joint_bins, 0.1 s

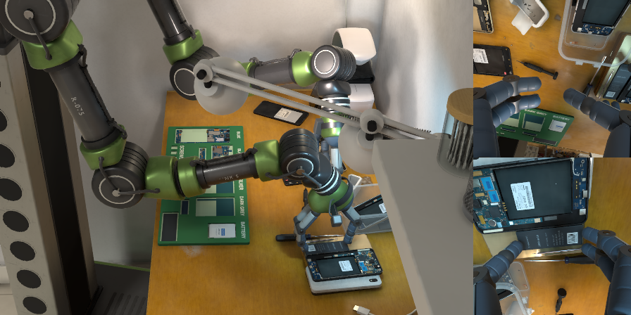R joints -9 10 96 7 -67 169, 583 -125 43, -1 0 -100, -94 -34 1, 76, tips 0 -47 146, 12 46 146, -12 46 147. L joints -16 20 95 31 -91 139, 559 22 112, -11 0 -99, 40 -92 -4, 25, tips 0 22 129, 12 -21 131, -12 -20 130. Torso joints 578. Base. Camera 624 -1256 1054, -16 80 -58, 98 20 0

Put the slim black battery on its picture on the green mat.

128 128 127 128 129 128 154 128 128 128 128 128 128 128 128 128 128 128 128 128 128 128 52 128 128 128 128 128 128 128 128 128 128 128 128 128
